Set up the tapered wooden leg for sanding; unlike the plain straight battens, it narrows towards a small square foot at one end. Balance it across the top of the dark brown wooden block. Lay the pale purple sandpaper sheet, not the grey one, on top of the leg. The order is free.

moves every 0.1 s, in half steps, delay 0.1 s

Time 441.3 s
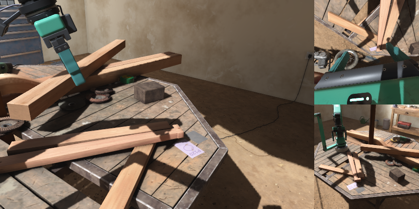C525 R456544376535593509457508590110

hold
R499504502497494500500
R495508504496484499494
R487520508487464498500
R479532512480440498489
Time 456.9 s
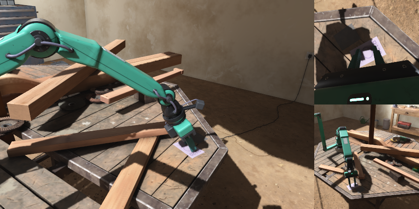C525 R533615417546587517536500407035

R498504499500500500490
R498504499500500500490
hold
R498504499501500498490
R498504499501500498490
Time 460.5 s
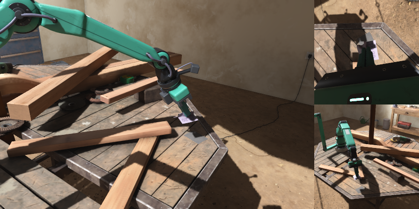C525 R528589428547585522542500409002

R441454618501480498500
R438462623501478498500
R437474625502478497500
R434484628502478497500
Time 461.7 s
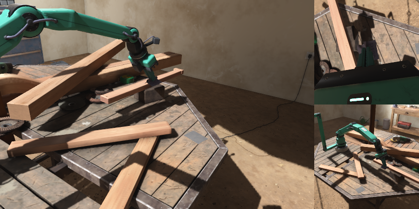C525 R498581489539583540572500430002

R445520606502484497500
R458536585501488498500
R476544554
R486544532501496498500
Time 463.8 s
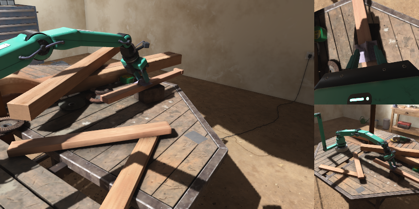C525 R489590509535583544578500438043

R480442473496500502512
R473422466495500504500
R469414460494500505508
R469412460494500505500
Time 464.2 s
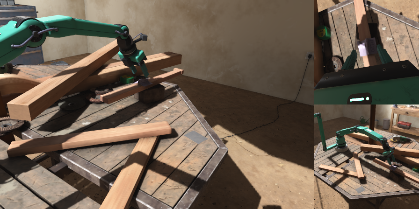C525 R485580504533584542578500438068

R473420463494500505500
R478438472
R485458479496500502500
hold
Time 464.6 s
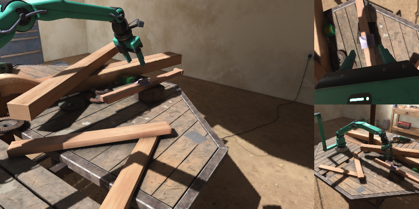C525 R481567499531586540578500438068

R496490495499500502503
hold
R500498500500500500500
hold
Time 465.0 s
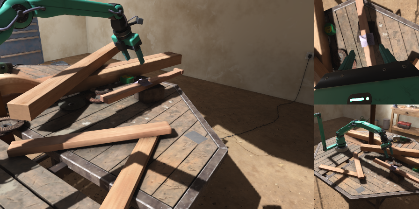C525 R480565498531587539578500438071

hold
hold
hold
hold
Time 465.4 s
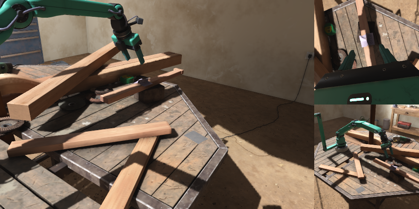C525 R480565498531587539578500438071

hold
hold
hold
hold
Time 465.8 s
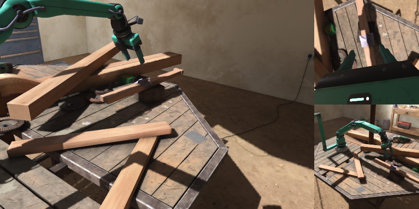C525 R480565498531587539578500438071

done
